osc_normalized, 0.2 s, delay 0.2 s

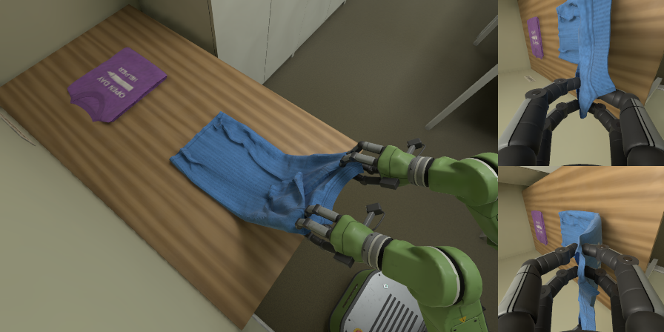R 653 -85 1008, 73 3 -68, -68 -3 -73, 0, tips 19 -8 143, 18 8 143, -18 8 144, -18 -8 144. L 646 109 1008, 73 3 -68, -68 -3 -73, 0, tips 18 8 144, 18 -6 144, -18 -8 144, -18 9 144. Base. Camera 672 289 1576, 26 -32 -91, -76 -65 1

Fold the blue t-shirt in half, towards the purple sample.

[0.013, 0.002, 0.094, 0.000, 0.045, 0.000, 1.00, 0.000, 0.000, 0.000, 0.000, 0.000, 0.000, 0.000, 0.000, 0.000, 0.000, 0.000, 0.000, 0.015, 0.001, 0.091, -0.005, 0.048, -0.001, 1.00, 0.000, 0.000, 0.000, 0.000, 0.000, 0.000, 0.000, 0.000, 0.000, 0.000, 0.000, 0.000, 0.000, 0.000, 0.000]
